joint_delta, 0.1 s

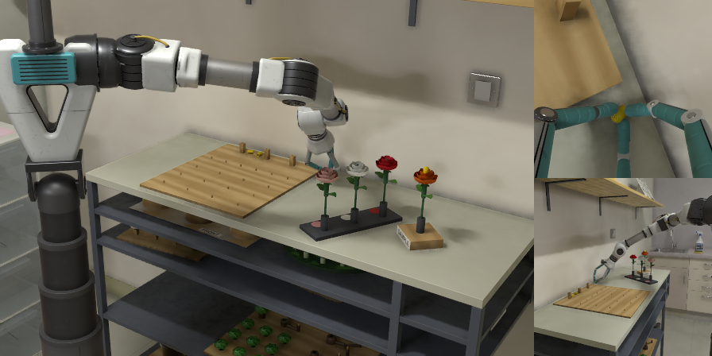R joints 106 106 -133 77 -99 24 -104, 383 -799 22, 51 -35 -79, -17 -94 30, 11, tips 0 -13 199, 8 5 198, -10 7 200. Torso joints 441. Base. Camera -1778 -198 927, 91 -17 -39, -18 -98 1

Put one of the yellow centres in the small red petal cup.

R438488554505503518610489t500502499i500500500m503496499 B500500500
